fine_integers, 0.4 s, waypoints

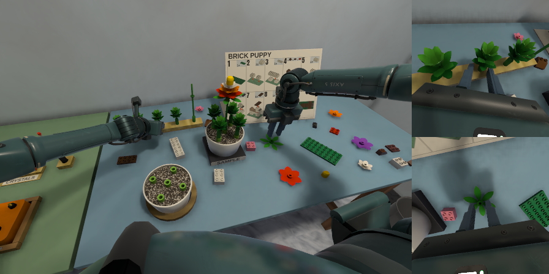R 467 -424 48, 0 0 -100, -16 -99 0, 24. L 664 -15 39, 68 -40 -61, -50 -86 0, 30. Base. Head -19 45. Camera 106 -27 497, 67 -23 -71, -33 -94 0
46717,-42449,4783,31299,-2481,12,2435,66427,-1518,3916,25414,-6818,12405,3035,0,0,0,-3339,7863

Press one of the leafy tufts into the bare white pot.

46721,-42446,4788,31301,-2481,11,2435,67163,-1878,3681,25418,-6653,12377,35,17,-7,0,-3335,7858
